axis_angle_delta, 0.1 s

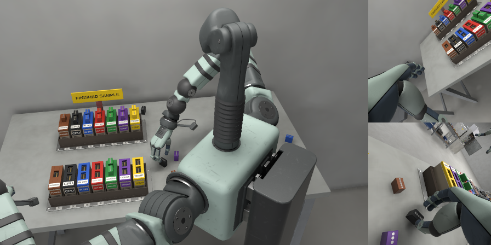R 386 -142 900, 0 -1 -100, 9 100 -1, 29, tips 13 18 104, 20 60 106, 6 60 105, -8 34 55. L 454 380 1073, 0 0 -100, -87 50 -1, 81, tips 13 27 93, 18 -105 93, 4 -106 95, -11 -106 91. Base. Camera -253 590 1873, 45 -62 -64, -81 -59 0

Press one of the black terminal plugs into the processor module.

right position: 0.0 0.0 -0.1; rotation: -0.38 -0.26 -0.89 0.1; gripper: 2.7; thumb: 0.0 0.1 0.1; index: 0.0 -0.4 0.0; middle: 0.0 -0.2 0.0; ring: 0.0 0.0 0.0
left position: 0.0 0.0 0.0; rotation: 0.87 -0.48 -0.12 0.1; thumb: 0.0 0.0 -0.1; index: 0.0 -0.1 0.0; middle: 0.0 0.0 0.0; ring: 0.0 0.0 0.0
base: 0.0 0.0 0.0
